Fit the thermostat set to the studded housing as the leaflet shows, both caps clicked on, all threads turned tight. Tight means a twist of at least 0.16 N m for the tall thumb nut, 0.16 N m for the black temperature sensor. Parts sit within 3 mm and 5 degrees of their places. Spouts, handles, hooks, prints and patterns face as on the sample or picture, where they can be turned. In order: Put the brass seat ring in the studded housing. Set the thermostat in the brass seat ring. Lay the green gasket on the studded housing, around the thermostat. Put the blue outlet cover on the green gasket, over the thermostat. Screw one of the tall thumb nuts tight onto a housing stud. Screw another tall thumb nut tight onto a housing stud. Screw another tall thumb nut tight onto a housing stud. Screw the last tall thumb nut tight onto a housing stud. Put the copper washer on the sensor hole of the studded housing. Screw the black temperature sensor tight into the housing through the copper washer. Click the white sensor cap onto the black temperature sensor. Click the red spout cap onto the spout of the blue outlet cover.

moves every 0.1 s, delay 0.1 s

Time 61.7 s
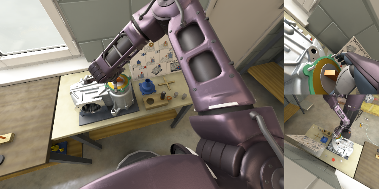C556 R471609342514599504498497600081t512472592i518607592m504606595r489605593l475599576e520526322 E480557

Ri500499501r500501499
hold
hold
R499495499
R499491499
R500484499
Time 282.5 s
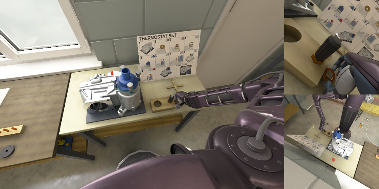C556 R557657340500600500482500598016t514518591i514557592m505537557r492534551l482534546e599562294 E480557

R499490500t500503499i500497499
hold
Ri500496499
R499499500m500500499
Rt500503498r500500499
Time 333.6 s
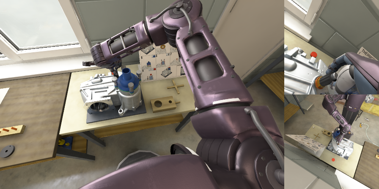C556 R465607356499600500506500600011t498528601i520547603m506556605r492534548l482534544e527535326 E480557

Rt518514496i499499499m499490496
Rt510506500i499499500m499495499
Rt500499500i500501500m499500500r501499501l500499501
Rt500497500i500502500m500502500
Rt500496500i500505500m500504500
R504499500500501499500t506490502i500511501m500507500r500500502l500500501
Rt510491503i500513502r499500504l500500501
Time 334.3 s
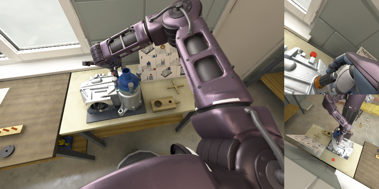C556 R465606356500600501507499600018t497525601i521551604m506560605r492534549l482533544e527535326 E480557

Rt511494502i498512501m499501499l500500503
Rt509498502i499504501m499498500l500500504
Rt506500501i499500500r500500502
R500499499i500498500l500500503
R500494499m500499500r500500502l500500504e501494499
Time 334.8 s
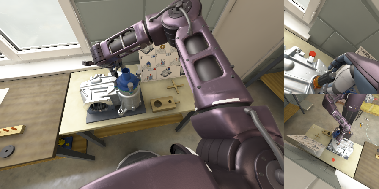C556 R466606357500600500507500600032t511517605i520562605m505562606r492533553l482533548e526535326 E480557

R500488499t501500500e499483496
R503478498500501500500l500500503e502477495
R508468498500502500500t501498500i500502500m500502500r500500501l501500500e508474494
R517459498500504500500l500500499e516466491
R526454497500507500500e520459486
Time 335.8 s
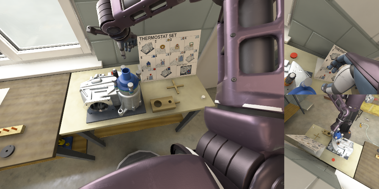C556 R487576356499600500526500597035t513515605i520563605m505563606r492533555l482533551e541508316 E480557

R551517497500513499500e534505497
R549527497500512499500
R547531497500511499500
R547532496500511500500
R547532497500511500500
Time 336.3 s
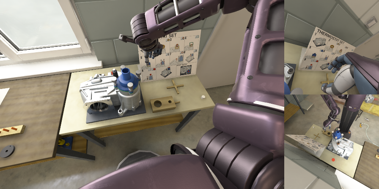C556 R512587354500600500545500589035t513515605i520563605m505563606r492533555l482533551e558511314 E480557

R547532497500511500500e527519498
R546532497500511499500e527520497
R545532496500511499500e532527495
R546532496500512500500e537534492
R547532497500512500500e536535489
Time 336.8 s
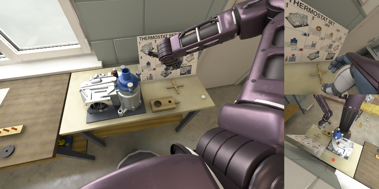C556 R537603353500600500562500578035t513515605i520563605m505563606r492533555l482533551e574522313 E480557

R548532497500511499500e534534486
R546531497500511499500e529531485
R545531497501511500500e528532482
R546532497501511500500e526534480
R547532497500511500500e525533478
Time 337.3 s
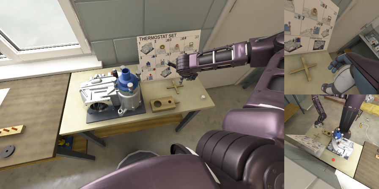C556 R561620351500600500577500564035t513515605i520563605m505563606r492533555l482533551e590540306 E480557

R547531497500511500500e520528480
R547531497500511499500
R546531497501511499500
R546531497501511500500
R544530497500511500500
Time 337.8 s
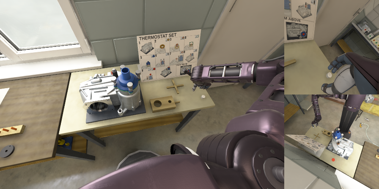C556 R585636350500600500588500548035t513515605i520563605m505563606r492533555l482533551e599551297 E480557

R541528498500510500500
R531521498501508499500e501515495
R520513498501505499500e503516493
R511506498e502510496
R503502499500501500500
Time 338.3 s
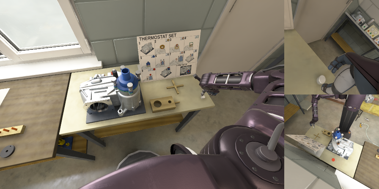C556 R602649349500600500594500535035t513515605i520563605m505563606r492533555l482533551e600558295 E480557

R500500500
hold
hold
R499504499
R499510500
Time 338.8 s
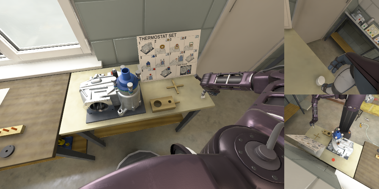C556 R602648349500600500594500535035t513515605i520563605m505563606r492533555l482533551e600558295 E480557

R499515500
R498517500
R499515499
R499512499
R500506499
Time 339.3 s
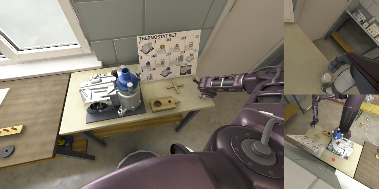C556 R602656349500600500594500535035t513515605i520563605m505563606r492533555l482533551e597561298 E480557

R499502500
hold
Rt500507500i500494500m500493500
Rt500512500i500488500m500487500
Ri500488500
Rt500505499i499498500m500497499l500500499
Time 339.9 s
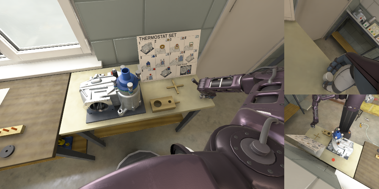C556 R602657349500600500594500535020t513523605i520556605m505555606r492533555l482533551e596562299 E480557

Rt501509497i499498499m500497498r500500498l500500498
Rt501513496i499496498m500496497
Rt501511497r500500497l501500498
Rt500510497i499493498m500494498l501500498
Rr500500498
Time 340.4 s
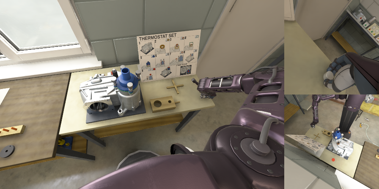C556 R602657349500600500594500535015t513526604i520554605m505553605r492533553l482533548e596562299 E480557

Rr500500498l500500498
Ri499495498r500500498l500500498
hold
R499496499r500500498l500500498
R499489499
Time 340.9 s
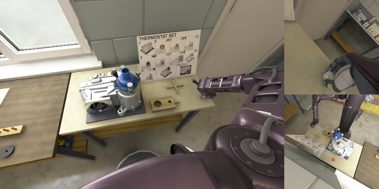C556 R602657349500600500594500535015t513526604i520554605m505553605r492533550l482533545e596562299 E480557

R495480500500498500500
R487472500500496500500r500501499l500501499
R475466501500494500500
R464463501500491500500
R458463502500489500500
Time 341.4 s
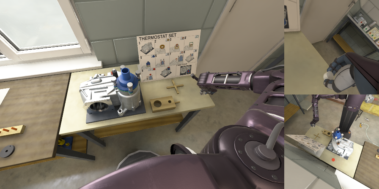C556 R595645349500600500591500541015t513526604i520554605m505553605r492534548l482534544e600558295 E480557

R456463502500488500500i500495499r500501499l500501499
R457465502500489500500
R460468501500490500500e497490507
R462471501500490501500
R461469502500490501500t500510497r499501499
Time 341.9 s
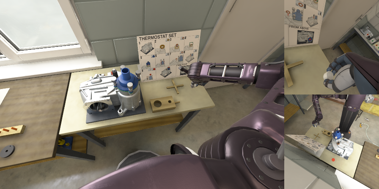C556 R575627351500600501582499558015t513526604i520554605m505553605r492535547l482535543e600554295 E480557

R457466502499489500500e481459522
R457462502500489499500e478454522
R456460502500488499500e475459519
R456462501500488500500e477465514
R455463501499488500500e476469513
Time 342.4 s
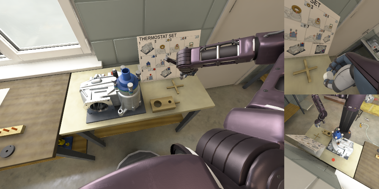C556 R553609352501600501569499573015t513526604i520554605m505553605r491536547l481535543e591537304 E480557

R454463502499488500500e476471511
R454463502500489500500e474473510
R454464502500488501500e474474507
R453466501500488501500e470472506
R450471501500487500500e464470506
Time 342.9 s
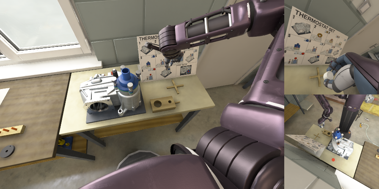C556 R530591353500600500552500586015t513526604i520554605m505553605r491536547l481535543e578521310 E480557

R446477502500486500500e461475507
R444484502500486500500e461485509
R443491502500486500500e461492510
R443496502500486500500e460497511
R443498502500486501500e459500510
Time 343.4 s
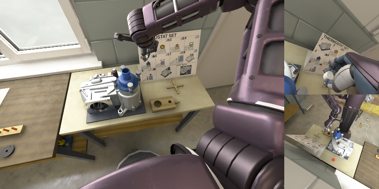C556 R502582354501600500530500595015t513526604i520554605m505553605r491536547l481535543e558511314 E480557

R442500502500486501500e460502508
R442501502500485501500e459505507
R443504502501485500500e460509506
R447508502501486500500e464517508
R461523501501489501500e473522509
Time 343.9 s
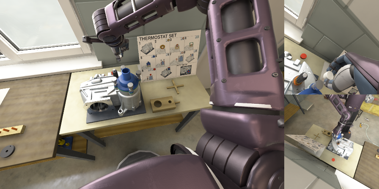C556 R474583356501600500505500600015t513526604i520554605m505553605r491536547l481535543e536512319 E480557

R480536500500493501500
R494535499500496501500
R499523499
R500511499
R500504499
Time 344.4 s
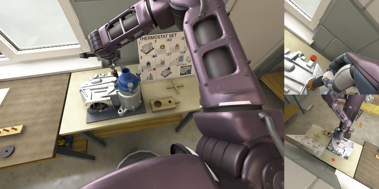C556 R466597356500600500495500600015t513526604i520554605m505553605r491536547l481535543e528522322 E480557

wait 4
R500499498
hold
hold
R500499499
hold
hold
R500503497501500499500
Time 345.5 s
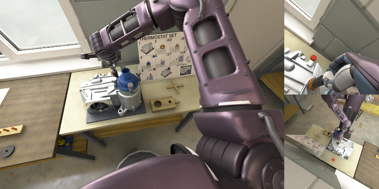C556 R466597356500600500495500600015t513526604i520554605m505553605r491536547l481535543e528523323 E480557

R500506497502500499500
R500508497502499499500
R500508498
R500507499
R499506499t500507498i499496499m500496499
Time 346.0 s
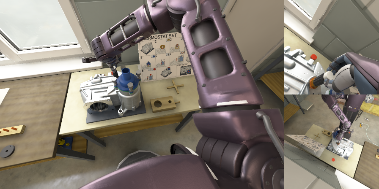C556 R466600356501600502494498600015t513526604i520554605m505553605r491536547l481535543e527524323 E480557

R499503499t500502500i500499500m500499500
Rt500499500i500501500m500501500
R500500498t500497500i500503500m500503500
Rt500496500i500504500m500504500
hold
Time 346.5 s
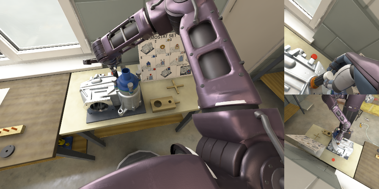C556 R466602356501600502494498600018t513524604i521556605m505555605r491536547l481535543e527526324 E480557

Rm500503500r500499501l500500501
Rt500498500r501498503l500500502
Rr500499505l500499503
Ri499500500l501498505
R499498499t500499500r500500502l501499503
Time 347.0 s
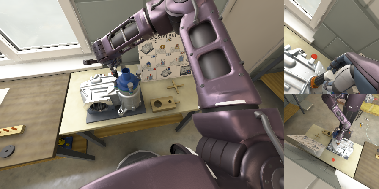C556 R466602356501600502494498600026t513521604i521559605m505559605r492534550l481535545e527526324 E480557

R499495499r500501503l500500502
R499491499499501500500l500500501
R499489499r500500502l500500501
R499488499499500501500r500500501
R500492499l500500501
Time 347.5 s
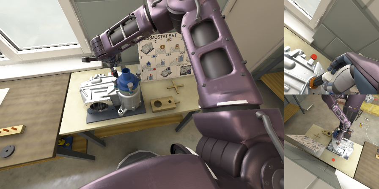C556 R466599356501600501495499600026t512520604i520559605m505559605r491535554l482534548e527524323 E480557

Rr500500501
hold
Rt500504500i500496500m500494500r500499501l501499501
hold
Rt500504500i500496500m500494500
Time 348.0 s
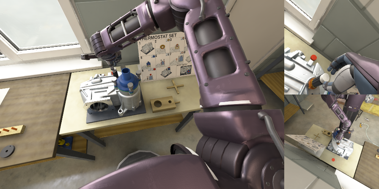C556 R466597356500600500495500600023t513522604i520557605m505556606r492534555l482533550e528523323 E480557

Rt500504500i500496500m500494499
Ri500496500m500494500
Rt500503500i500496500
Rt500504500i500496500
Rt500504500i500496500
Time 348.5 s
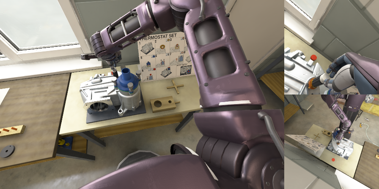C556 R466597356500600500495500600010t513527604i520551605m505548606r492534555l482533550e528523323 E480557

Rt500504500
Rt500503499m500498499
Rt500502500m500499500
Rt500503499i500498499m500498499
Rt501507498i499496499m500497498r500500498l500500498
Rt500500501i500500501m500501500r501500500l500501500
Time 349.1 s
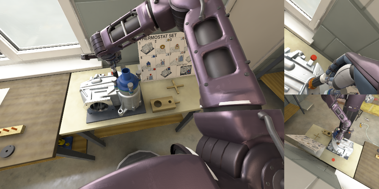C556 R466597356500600500495500600002t513532604i520547605m505546605r492534555l482533550e528523323 E480557

Ri500501501r500500501l500500501
Rr500500501l500500501
R499500499
R499502499t500499500
R499505499e496501500
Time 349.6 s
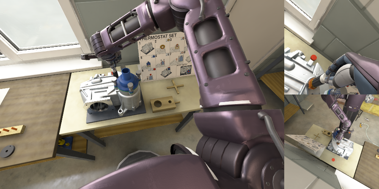C556 R466597356500600500495500600002t513532605i520547606m505547605r492534556l482533550e528524323 E480557

R499508498e496501500
R500509498
R500512498i501501500
R500514498
R500514498
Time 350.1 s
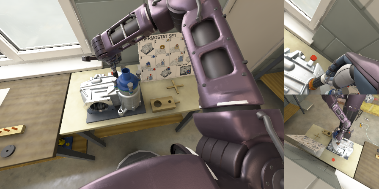C556 R466599357499600502495498600003t513531605i520546605m505547605r492534556l482533550e527524324 E480557

Ri501502501m500501501
hold
hold
R500510498
R500507499
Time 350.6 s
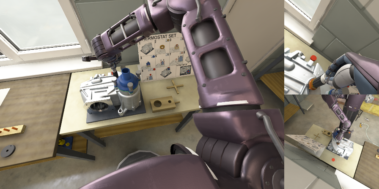C556 R466599357499600502495498600003t513532605i520546605m506547605r492534556l482533550e527524324 E480557

R499503499i500502501
R499500499t500494500i501509501m499507502
Rt500485499i502518500m499517501
Rt500483498i501520499m499519500
Rt500490500i499510500
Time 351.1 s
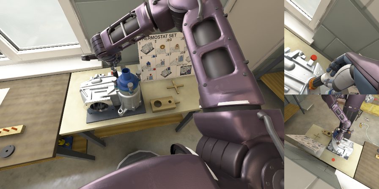C556 R466598356500600501495499600022t513523604i521558606m505557606r492534556l482533550e528524323 E480557

Rt500498500i499500500m500502499
Rt500502501i499496500m501496500
Rm501495500
Ri500498500
hold
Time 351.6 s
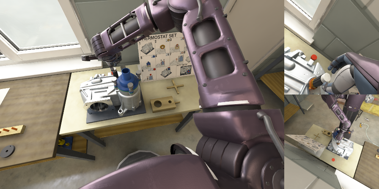C556 R466599356500600500495500600030t513518604i520561605m505561605r492534556l482533550e528524323 E480557

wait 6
R500502499
R500506499
R499508499
R499507499
R499504499
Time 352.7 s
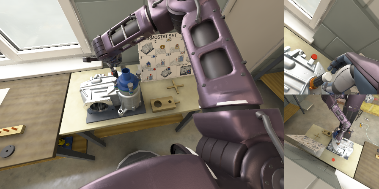C556 R466601356500600500495500600029t513518604i520560605m505560605r492534556l482533550e527525324 E480557

hold
hold
Rt500504500i500495500m500495500
hold
Rt500504500i500495500m500495500
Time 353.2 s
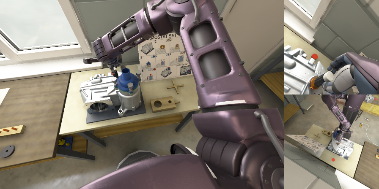C556 R466602356500600500495500600025t513520605i520558605m505558605r492534556l482533550e527526324 E480557

Rt500504500i500495500m500495500
Rt500504500i500495500m500495500
Rt500504500
Rt500505499i499498499m500499499
R500500499t501511497i499496498m500497498r500500498l500500498
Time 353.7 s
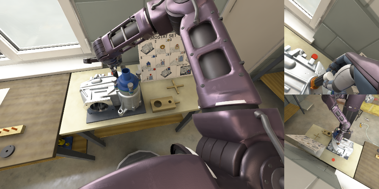C556 R466602356500600500495500600017t513523605i520553606m505553606r492534556l482533550e527526324 E480557

Rt501515495i499494498m500494497l501500498
Rr500500497
Rt501514496i499491498m499493498l501500498
R499498499r500500498
R499497499r500500498l500500498
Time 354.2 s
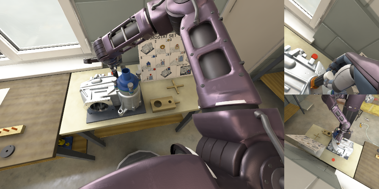C556 R466602357500600500495500600014t513525604i521553605m505552605r492534553l483533547e527526324 E480557

R499497499t501514495m500493497r500500498l500500498
R499497499
Rr500500498l500500498
hold
hold
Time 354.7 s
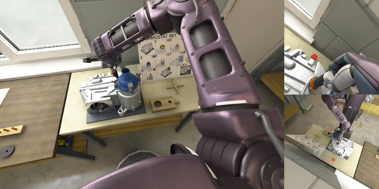C556 R466601357500600500495500600014t513525604i521552606m505552605r492533549l482533544e527526324 E480557

R500496499r500501498l500501499
R500492498
R500490498
R499491498
hold
Ri498492497m500494498r499501499l500501499
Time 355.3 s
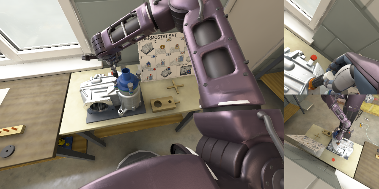C556 R466598356500600500495500600014t513525604i521552606m505552605r492534548l482534543e528524323 E480557

hold
hold
R500503499501500500500
R500506498502500501500t501513497i498493498r500501500
R500508498m500495498e498502500
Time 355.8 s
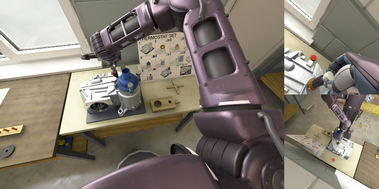C556 R466598357500600501495499600014t513525604i520552605m505552605r491535547l482535543e528524323 E480557

R500507499t501512497
R499506499
R499506498t500509497i499495498m500496498
Rt500503499i500498499m500499499
R500501499t500499500i500501500m500501500
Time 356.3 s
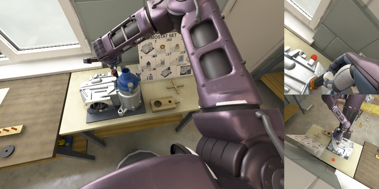C556 R466601356499600502495498600015t513525604i520552605m505552605r491536547l482535543e527525324 E480557

Rt500497500i500503500m500503500
Rt500495500i500505500m500505500
Rt500494500i500506500m500507500r500499504l500499503
Rt500497500i500504500m500505500r500499503
Rm500502500r500499506l501498505
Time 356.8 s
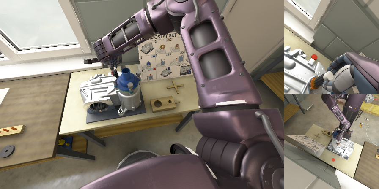C556 R466602356499600502495498600025t513520604i520558605m505557605r491535548l482535543e527525324 E480557

Rt500501500r500499504l500500503
Rr500499504
Rl500500501
R499495498r500500502l500500501
R499490498499500499500
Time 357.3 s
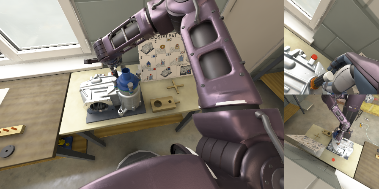C556 R466602356499600502495498600028t513519604i520560605m505559605r492534554l481534548e527525324 E480557

R499487498l500500501
R499488498499500499500
R499493498
R499497499
hold
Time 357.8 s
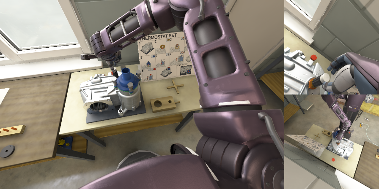C556 R466597356500600500495500600028t513519604i520560605m505559605r492534555l481534549e528523323 E480557

Rt500505500i500495500m500495500l501499501
hold
Rt500505500i500495500m500495500
Rt499504500i500494500m500495500
Rt499504500i500495500m500495500
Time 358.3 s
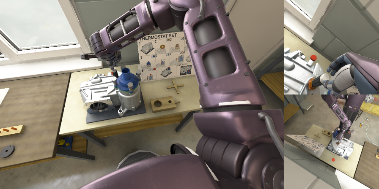C556 R466597356500600500495500600017t513524604i520554605m505554605r492534556l482533550e528523323 E480557

Rt500504500i500494500m500495500
Rt500505500m500496500
Rt500501500i500499500m500499500
Rt500506499i499497499m500497499r500500499l500500499
Rt500501500i500499500m500499500r500500499l500501500
